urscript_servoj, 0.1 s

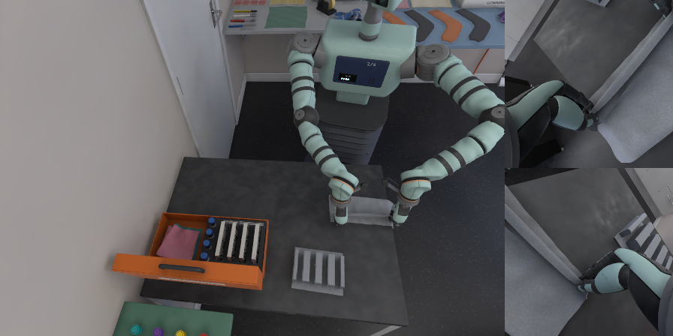R joints 78 1 -42 35 70 -92 53, 589 36 23, -39 -11 -91, 88 25 -40, 0, tips 13 34 106, 19 42 105, 5 40 107. L joints 85 57 -95 90 97 -67 83, 532 218 23, -39 -6 -92, -91 -13 40, 0, tips 12 -36 103, 17 -47 105, 3 -45 104. Torso joints 243. Base. Camera 1122 -37 1010, -54 -25 -80, -31 95 -8
servoj([1.3546, 0.0230, -0.7362, 0.6173, 1.2215, -1.6128, 0.9260]) # right
rq_move(255) # right
set_thumb([0.013, 0.034, 0.106]) # right
set_index([0.019, 0.042, 0.105]) # right
set_middle([0.005, 0.040, 0.107]) # right
servoj([1.4828, 0.9973, -1.6532, 1.5673, 1.6902, -1.1778, 1.4550]) # left
rq_move(255) # left
set_thumb([0.012, -0.036, 0.103]) # left
set_index([0.017, -0.047, 0.105]) # left
set_middle([0.003, -0.045, 0.104]) # left
set_torso([0.243])
set_base([0.000, 0.000, 0.0000])

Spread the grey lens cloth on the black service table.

servoj([1.3522, 0.0265, -0.7346, 0.6268, 1.2238, -1.6209, 0.9316]) # right
set_thumb([0.015, 0.055, 0.098]) # right
set_index([0.016, 0.031, 0.100]) # right
set_middle([0.004, 0.034, 0.103]) # right
set_thumb([0.014, -0.048, 0.098]) # left
set_index([0.017, -0.037, 0.101]) # left
set_middle([0.004, -0.042, 0.103]) # left
